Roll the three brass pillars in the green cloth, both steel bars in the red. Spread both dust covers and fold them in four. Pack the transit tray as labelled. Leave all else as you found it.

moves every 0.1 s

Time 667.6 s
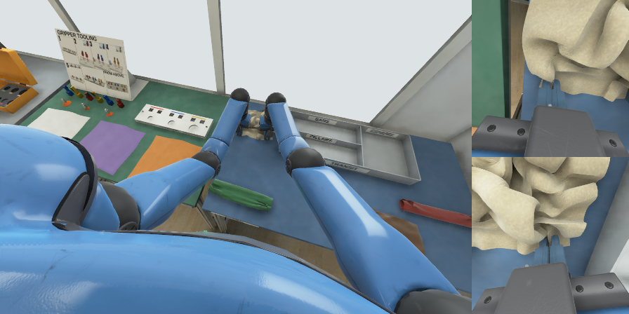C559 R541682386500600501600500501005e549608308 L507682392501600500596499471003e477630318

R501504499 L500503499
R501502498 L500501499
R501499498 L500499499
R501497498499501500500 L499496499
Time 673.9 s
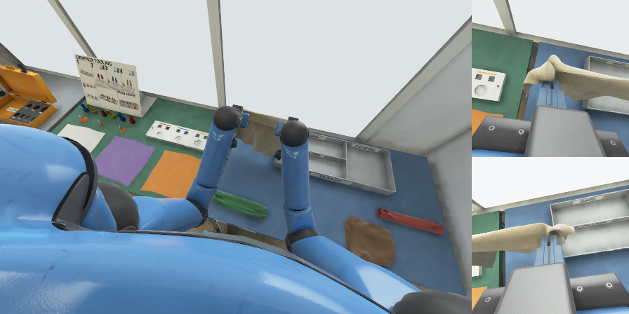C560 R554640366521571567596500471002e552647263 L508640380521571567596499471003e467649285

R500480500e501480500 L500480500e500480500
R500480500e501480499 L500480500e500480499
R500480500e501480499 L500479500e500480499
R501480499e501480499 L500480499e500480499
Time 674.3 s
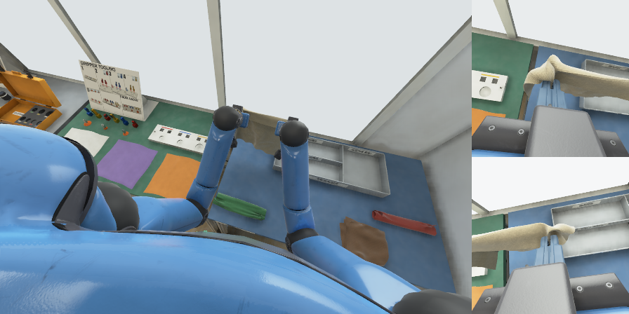C560 R554640366521571567596500471002e552647263 L508640380521571567596499471003e467649285

R501482499e501481498 L500483499e499481498
R500487500e501483496 L500487500e498483496
R500493500e501490497 L500493500e499490497
hold
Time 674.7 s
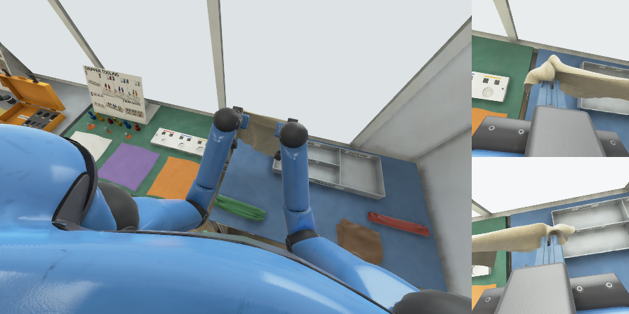C559 R554642366521571567596500471002e552647262 L508642380521571567596499471003e466650284

hold
hold
hold
hold
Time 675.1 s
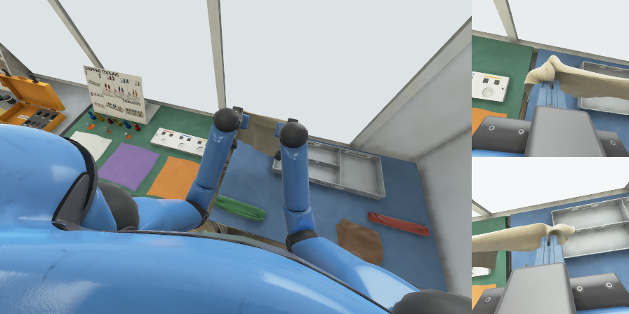C560 R554642366521571567596500471002e552647262 L508642380521571567596499471003e466649284

hold
hold
hold
hold
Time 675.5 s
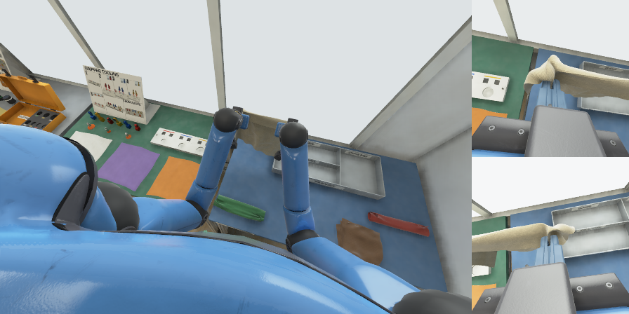C559 R554642366521571567596500471002e552647262 L508642380521571567596499471003e466650284

hold
hold
hold
hold
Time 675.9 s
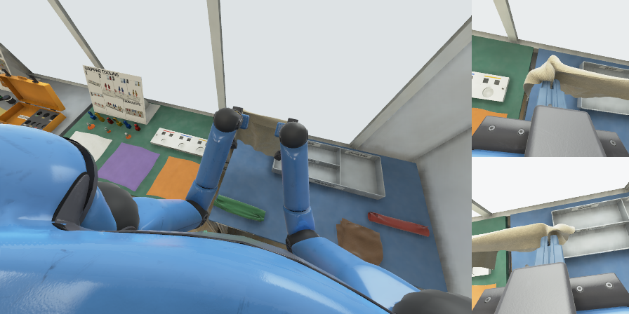C560 R554642366521571567596500471002e552647262 L508642380521571567596499471003e466649284

hold
hold
hold
hold
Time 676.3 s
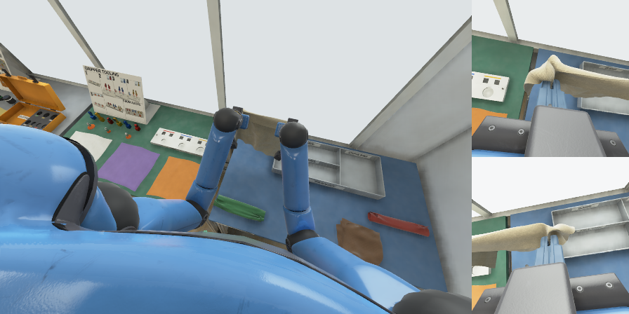C560 R554642366521571567596500471002e552647262 L508642380521571567596499471003e466649284

hold
hold
hold
B500499500
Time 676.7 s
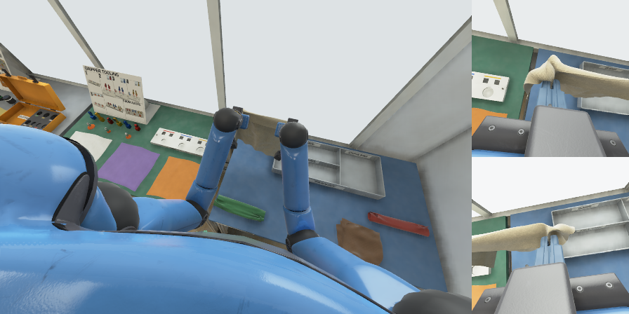C560 R554642366521571567596500471002e552647262 L508642380521571567596499471003e466649284

B500494500
L500499500 B499486500
R502500499 B498477500
B498468500
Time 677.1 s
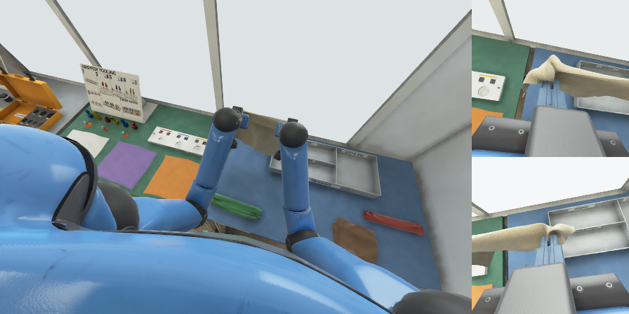C560 R555642365521571567596499471002e552647262 L508642379521571567596499471003e467649284

B498460500
B497454500
B497449500
B497446500
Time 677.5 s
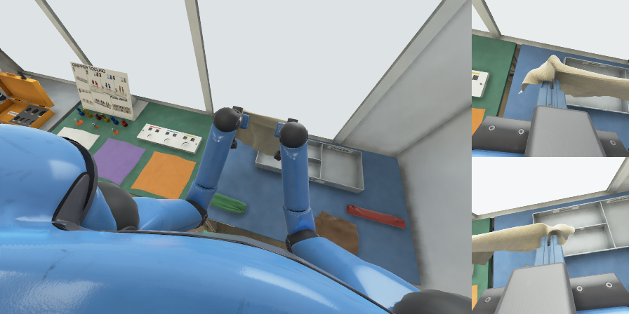C559 R554642366521571567596500471002e549647263 L508642380521571567596499471003e464649285

B496445500
B496445500
B497447501
B497451501
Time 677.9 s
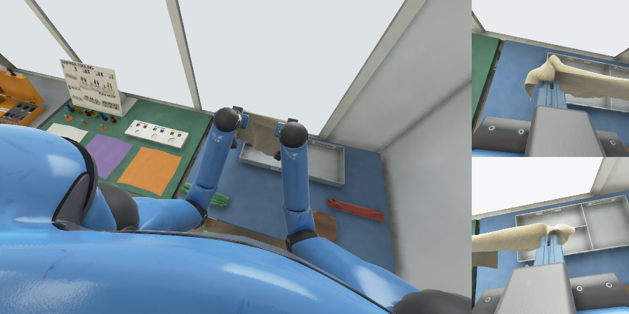C559 R554642366521571567596500471002e549647263 L507642380521571567596499471003e463649285

B497455500
R498500501500500500500 B498462500
B498470500
B498478500
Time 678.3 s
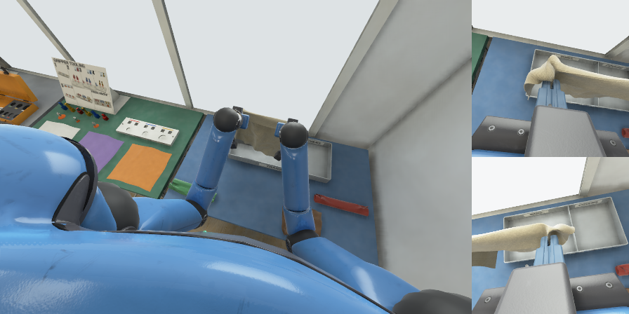C559 R554642366520571567596500471002e550647263 L507642380521571567596500471003e464649285

B499487500
R497499500
hold
hold
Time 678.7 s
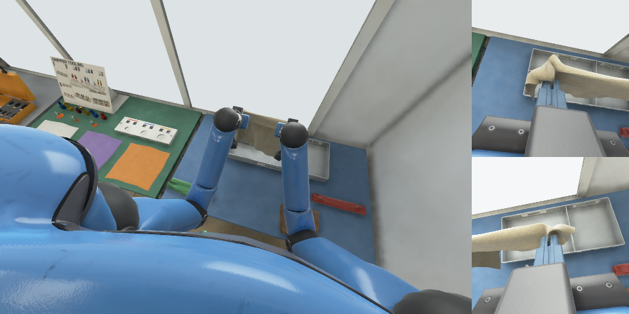C559 R554642366520571567596500471002e552647262 L508642380521571567596499471003e467649284

hold
hold
hold
hold
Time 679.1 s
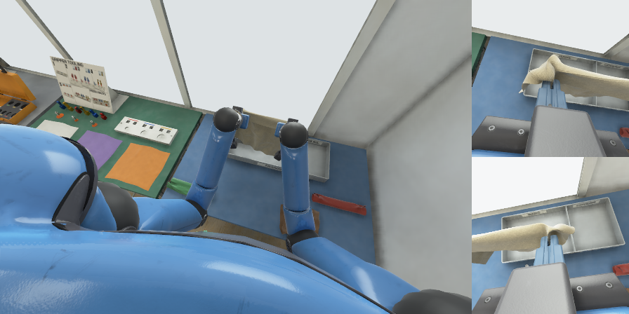C559 R554642366520571567596500471002e552647262 L508642380521571567596499471003e466649284

hold
hold
hold
hold
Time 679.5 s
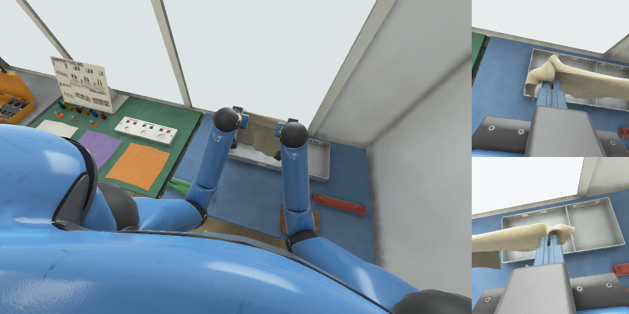C560 R554642366520571567596500471002e553647262 L508642380521571567596499471003e467649284

hold
hold
hold
hold
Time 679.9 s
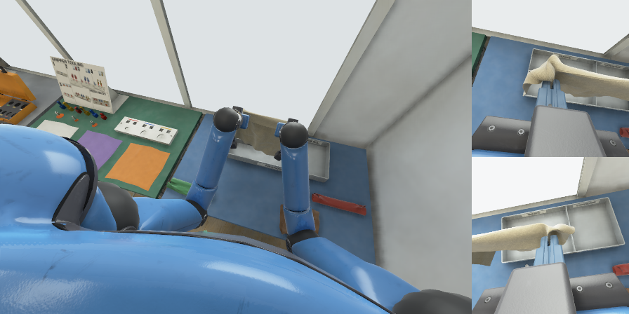C559 R554642366520571567596500471002e552647262 L508642380521571567596499471003e466649284

hold
hold
hold
hold
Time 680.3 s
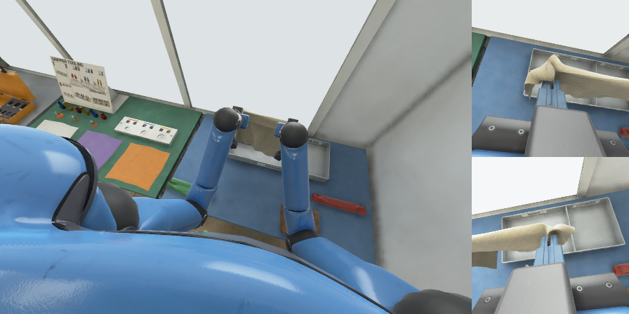C560 R554642366520571567596500471002e552647262 L508642380521571567596499471003e467649284

hold
hold
hold
hold
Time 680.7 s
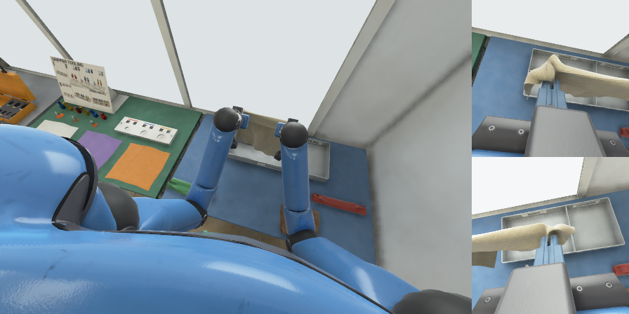C560 R554642366520571567596500471002e552647262 L508642380521571567596499471003e466649284

hold
hold
hold
hold
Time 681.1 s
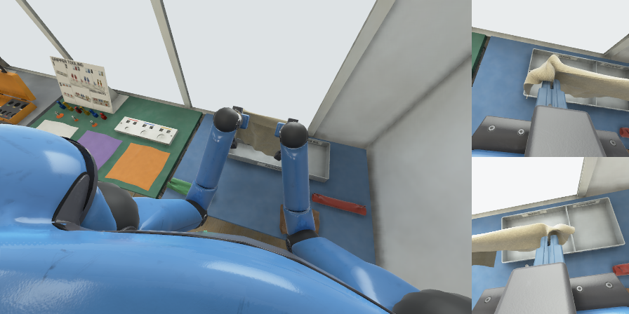C560 R554642366520571567596500471002e552647262 L508642380521571567596499471003e466649284

hold
hold
hold
hold
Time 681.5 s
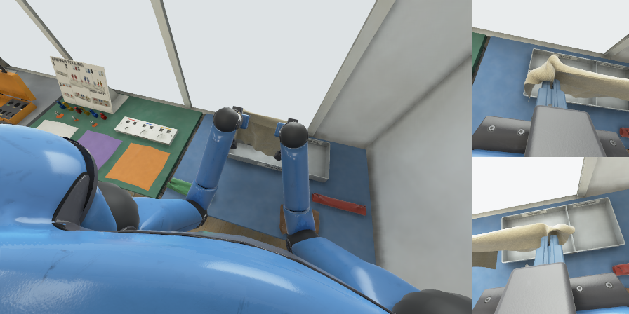C560 R554642366520571567596500471002e552647262 L508642380521571567596499471003e467649284

hold
hold
hold
hold
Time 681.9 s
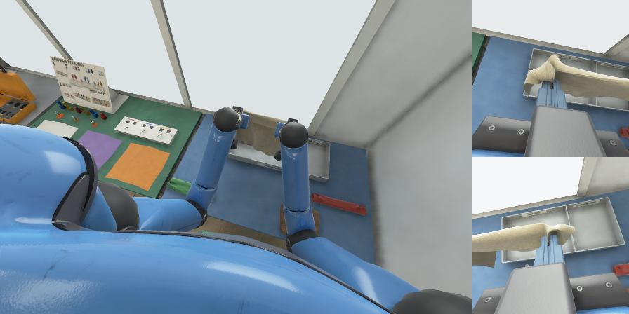C560 R554642366520571567596500471002e552647262 L508642380521571567596499471003e466649284

hold
hold
hold
R501502500 L501502500
R503504501499500500500 L502504501499500500500
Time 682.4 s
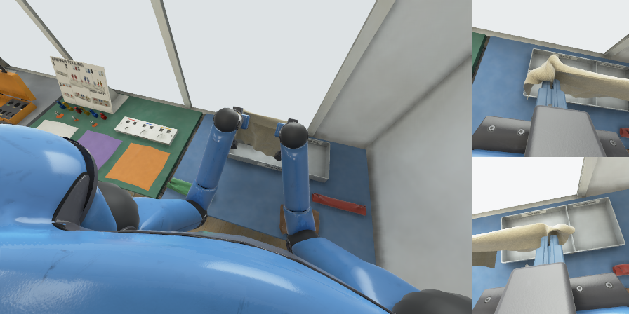C560 R554643366520571567596500471002e552647262 L508643380521571567596499471003e467649284

R505508503498500501500 L504508503498500501500
R507512504497501501500 L506511504497500502500
R507516503496501501500 L507516503496500502500
R507519500495500502500 L506519501495500502500
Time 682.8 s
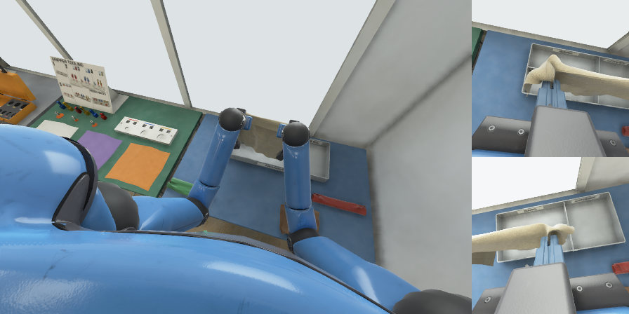C560 R557649367519575563596500471002e553647263 L511649381519575563596500471003e468649285

R505521496494500502500 L504521497494500502500
R503522492493500502500 L501522493493500502500
R499521488493500503500 L498522488493500502500
R497521484493500503500 L496521484493500502500
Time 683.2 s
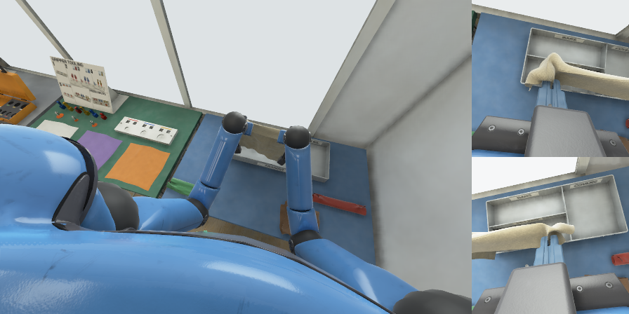C560 R558658363516582555596501471002e554648261 L511658378517582555596500471003e467649284

R495521482492500502500 L495521481492500502500
R495521480492501502500 L494521480492500502500
R494521479492501502500 L494521480492500503500
R494521479492500502500 L494521479492500503500
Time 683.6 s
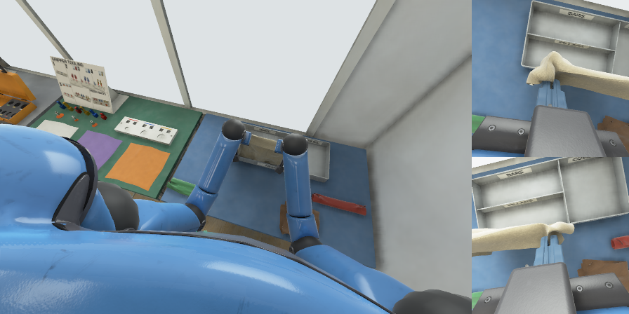C560 R555668355514588545596500471002e555649256 L508668369513588545596500471003e465651280

R494520479492500503500 L494520478492500502500
R493520478492500503500 L494520478492500502500
R493521478492500502500 L493520478492500503500
R493520478492500502500 L493520479492500503500
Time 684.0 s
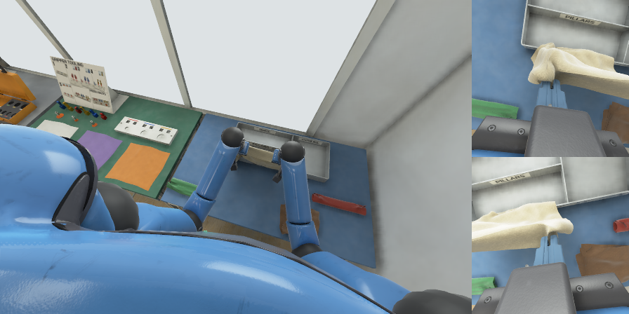C560 R553677345510593534596500471002e555651252 L506677359510594534596500471003e463652276

R494520478492500503500 L493520479492500502500
R494520478492500503500 L494520478492500502500
R494520479492500502500 L494520479492500502500
R494520479493500502500 L494520479493500502500
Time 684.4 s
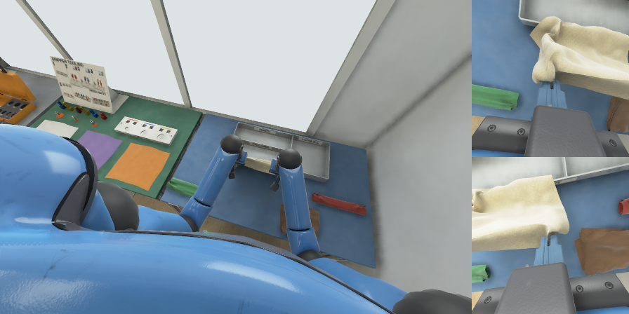C560 R550686336507597523596500471002e555652247 L503686350507597523596500471003e461653271

R494519480494500502500 L493520480494500502500
R494519480495500502500 L493519480495500502500
R494519481495500501500 L494519481495500502500
R494519481495500501500 L495519481496500501500
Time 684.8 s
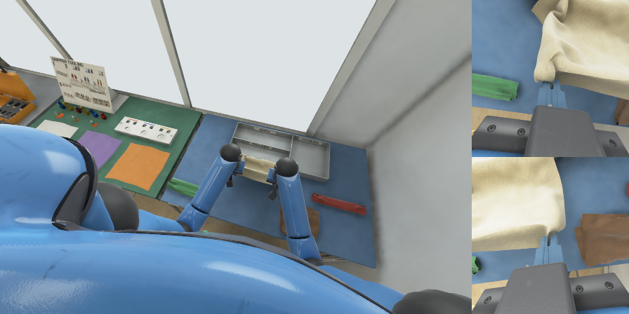C559 R547695327504599515596500471002e556653241 L500695341504599515596500471003e458653266

R494519482496500501500 L494519482496500501500
R495519481496500501500 L494519482496500501500
R495519482496501502500 L495518481496500501500
R495519482496501502500 L495518481496500501500
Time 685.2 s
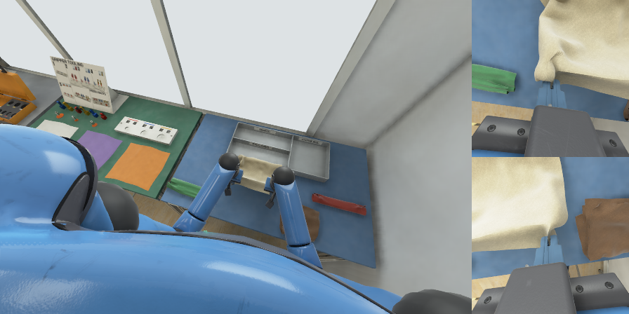C560 R545704319502600509596500470002e556653236 L498703333503600509596500471003e455653261

R494518481496500501500 L494519482496500502500
R494519481496500501500 L494519482496500502500
R494518482496500501500 L494518482496500501500
R495517482497500501500 L494517482497500501500
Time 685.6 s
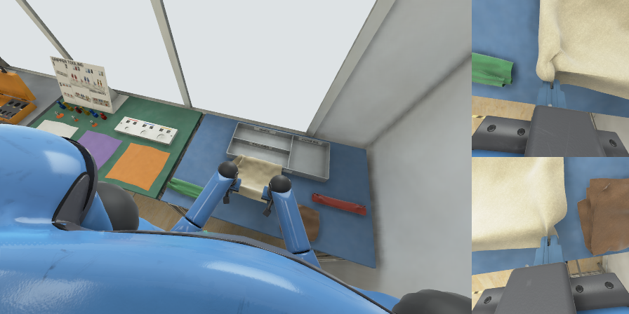C560 R542712311501600503596500471002e557653231 L495712325501600503596500471003e452653257

R495517483498500501500 L495516483497500501500
R495515484498500501500 L495516483
R495514484 L495514484
R495513485 L495513485
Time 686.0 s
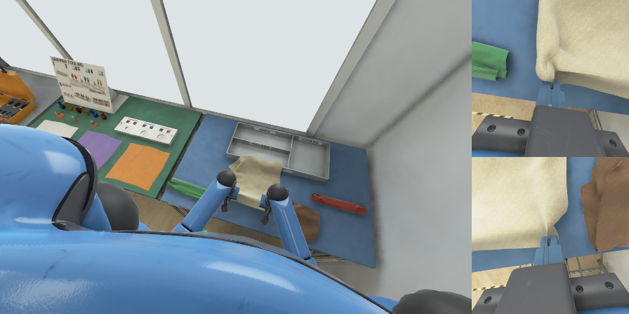C560 R540719304500600500596500471002e558653227 L493718318500600501596500471003e449653252

R496513485 L495512486
R496512485 L495512485499500500500
R496512485 L496512485
R496512485 L496512485
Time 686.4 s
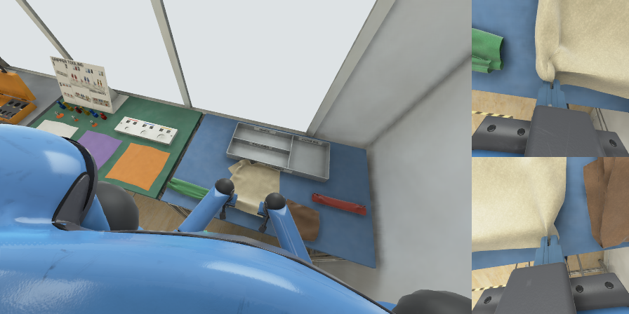C560 R538724297500600501596500471002e559653221 L491724311500600500596500471003e445652248

R495511486 L496511487
R496511487 L496511487
R496510488 L496510488
R497508488 L496508489
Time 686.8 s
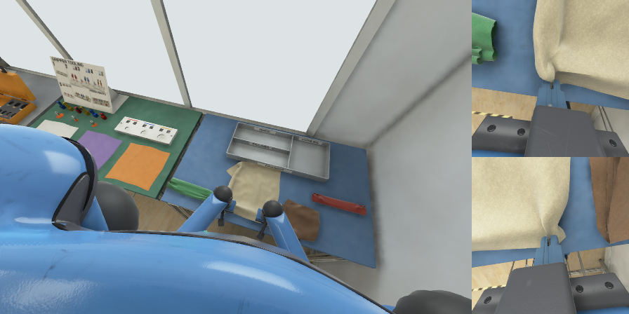C559 R536729292500600501596500471002e561653218 L489729306500600500596500471003e442651245

R497506490 L497507490
R497506492 L498506491
R498505493 L498505493
R499504494 L498503495
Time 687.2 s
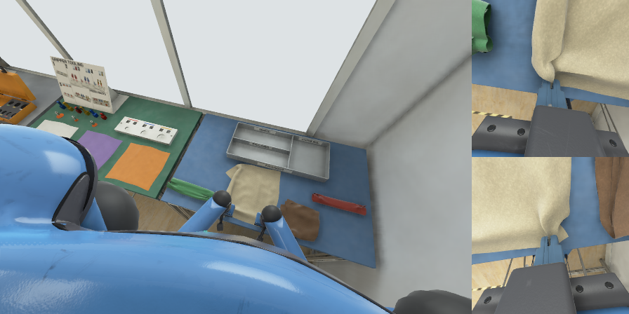C559 R535731288500600501596500471002e562652216 L488731302500600500596500470003e440651243

R499502496 L499502496
R499501498 L499501498
hold
L500500500
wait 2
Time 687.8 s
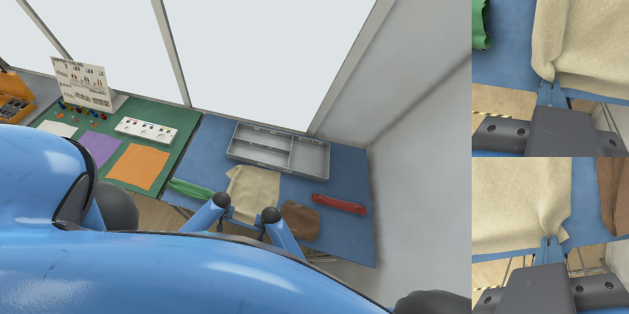C560 R535732287500600501596500471002e563652215 L488732302500600500596500470003e440650242

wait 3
L499499500
hold
L499500499
hold
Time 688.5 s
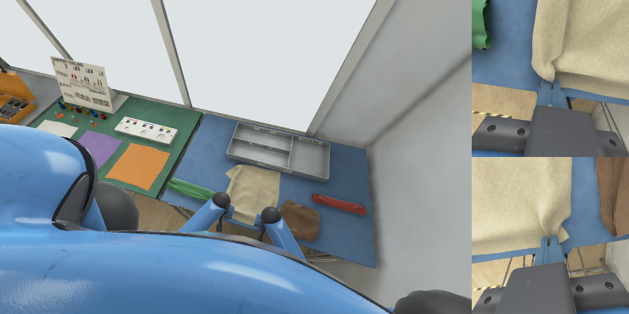C560 R535732287500600501596500471002e563652215 L488732301500600500596500470003e439650242

L500500500
hold
R500501500 L500500500
R500502499 L500502500
R499502499 L500503499
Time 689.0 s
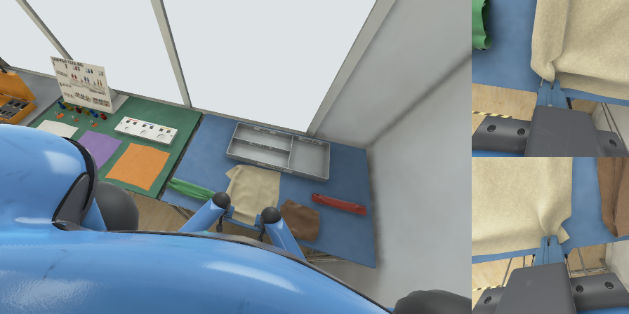C560 R535732287500600501596500471002e563652215 L488732301500600500596500470003e439650242

R499502499 L500502499
R500502500 L499502499
hold
R500500500 L500500500
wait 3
